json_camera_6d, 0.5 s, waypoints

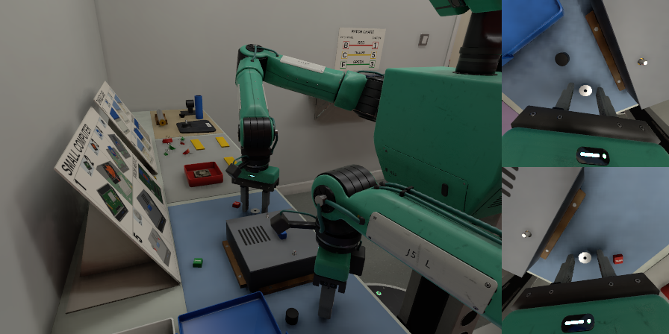R 11 110 773, -1 92 40, -92 -17 37, 44. L 132 227 509, -1 92 40, 35 -37 86, 44. Base. Camera 430, 1 -92 -40
{"right": {"position": [0.011, 0.110, 0.773], "rotation": [-0.402, 0.363, -0.841, -0.916, -0.168, 0.366], "gripper": 0.044}, "left": {"position": [0.132, 0.227, 0.509], "rotation": [-0.937, -0.151, 0.315, 0.349, -0.366, 0.863], "gripper": 0.044}, "base": [0.000, 0.000, 0.000]}

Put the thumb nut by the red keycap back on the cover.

{"right": {"position": [0.011, 0.114, 0.775], "rotation": [-0.402, 0.360, -0.842, -0.915, -0.167, 0.366], "gripper": 0.044}, "left": {"position": [0.132, 0.232, 0.512], "rotation": [-0.937, -0.152, 0.314, 0.349, -0.366, 0.863], "gripper": 0.044}, "base": [0.000, 0.000, 0.000]}
